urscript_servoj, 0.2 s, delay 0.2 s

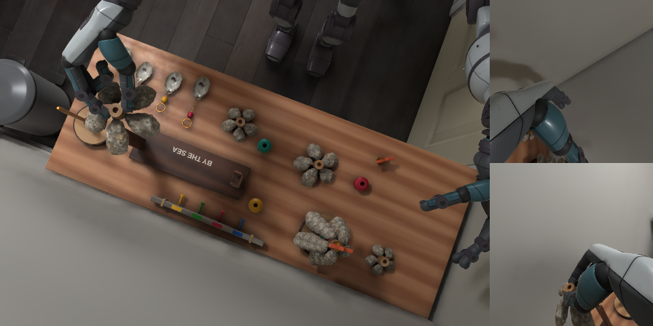R joints 45 53 -20 136 22 -84 118, 668 -258 435, 67 50 -55, 60 -80 0, 7, tips 21 38 153, 24 76 154, 9 55 79. L joints 13 23 18 129 24 -57 104, 656 393 334, 83 -54 -14, -49 -82 29, 119, tips 21 14 152, 30 -130 154, 6 -130 154. Torso joints 525. Base. Camera 730 10 1166, -7 -3 -100, -36 93 0
servoj([0.7898, 0.9223, -0.3477, 2.3818, 0.3832, -1.4696, 2.0593]) # right
rq_move(239) # right
set_thumb([0.021, 0.038, 0.153]) # right
set_index([0.024, 0.076, 0.154]) # right
set_middle([0.009, 0.055, 0.079]) # right
servoj([0.2351, 0.3972, 0.3171, 2.2575, 0.4160, -0.9914, 1.8164]) # left
rq_move(0) # left
set_thumb([0.021, 0.014, 0.152]) # left
set_index([0.030, -0.130, 0.154]) # left
set_middle([0.006, -0.130, 0.154]) # left
set_torso([0.525])
set_base([0.000, 0.000, 0.0000])

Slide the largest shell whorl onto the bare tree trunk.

servoj([0.5637, 1.0352, -0.2202, 2.3047, 0.3344, -1.2803, 2.1188]) # right
rq_move(255) # right
set_thumb([0.022, 0.048, 0.150]) # right
set_index([0.026, 0.066, 0.152]) # right
servoj([0.2385, 0.3976, 0.3175, 2.2597, 0.4146, -0.9946, 1.8182]) # left
set_torso([0.524])
set_base([0.000, 0.000, -0.0001])
